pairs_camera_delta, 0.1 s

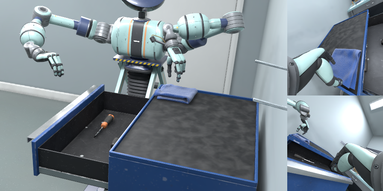R -381 -102 1658, 48 86 -16, 56 -44 -70, 0, tips 15 41 124, 22 51 126, 4 50 125, -12 51 122. L 140 -87 1681, -5 93 37, -47 -35 81, 36, tips 15 -11 125, 15 -82 125, 6 -44 74, -10 -40 66. Camera 779, 6 -92 -38

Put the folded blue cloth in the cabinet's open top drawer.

R: position x=-1 y=+1 z=+0 rotation rx=+0.0 ry=+0.0 rz=+0.0 thumb thumb_x=+0 thumb_y=+4 thumb_z=-1 index index_x=-1 index_y=-3 index_z=-2 middle middle_x=+0 middle_y=+0 middle_z=-1 ring ring_x=+0 ring_y=+1 ring_z=+0 | L: position x=-8 y=+27 z=-1 thumb thumb_x=+0 thumb_y=+0 thumb_z=+0 index index_x=+0 index_y=+0 index_z=+0 middle middle_x=+0 middle_y=+0 middle_z=+0 ring ring_x=+0 ring_y=+0 ring_z=+0
